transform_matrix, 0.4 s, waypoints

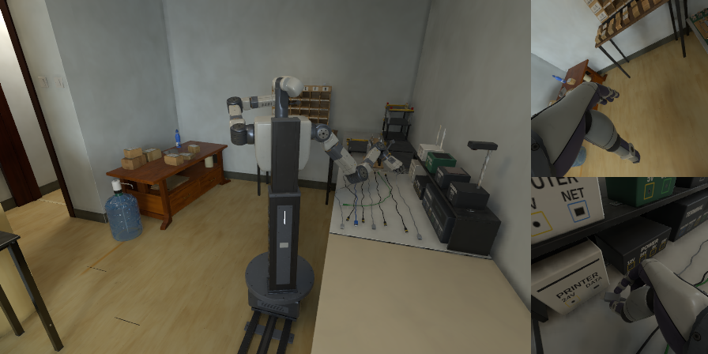R 207 -823 66, 17 -61 -77, -97 -25 -1, 4, tips 15 33 124, 17 59 125, 6 45 62, -10 43 55, -22 42 51. L 517 -72 322, 0 0 -100, -100 0 0, 96, tips 15 12 123, 21 -106 124, 4 -106 125, -13 -107 122, -28 -104 102. Base. Camera -1368 170 719, 92 -5 -39, -6 -100 -1
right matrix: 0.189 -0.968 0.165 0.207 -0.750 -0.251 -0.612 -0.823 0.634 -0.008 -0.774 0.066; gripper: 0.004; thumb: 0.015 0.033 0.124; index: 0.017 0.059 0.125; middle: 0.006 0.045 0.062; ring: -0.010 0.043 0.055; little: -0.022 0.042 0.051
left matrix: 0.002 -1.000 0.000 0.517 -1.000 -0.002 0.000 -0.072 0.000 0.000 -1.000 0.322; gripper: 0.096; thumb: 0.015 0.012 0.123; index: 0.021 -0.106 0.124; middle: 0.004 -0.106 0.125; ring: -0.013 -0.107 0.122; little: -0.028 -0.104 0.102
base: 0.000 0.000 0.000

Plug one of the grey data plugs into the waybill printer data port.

right matrix: -0.047 -0.999 -0.027 0.210 -0.775 0.054 -0.629 -0.822 0.630 -0.009 -0.777 0.066; gripper: 0.000; thumb: 0.018 0.049 0.119; index: 0.019 0.042 0.118; ring: -0.011 0.043 0.056
left matrix: 0.002 -1.000 0.000 0.516 -1.000 -0.002 -0.001 -0.071 0.001 0.000 -1.000 0.323
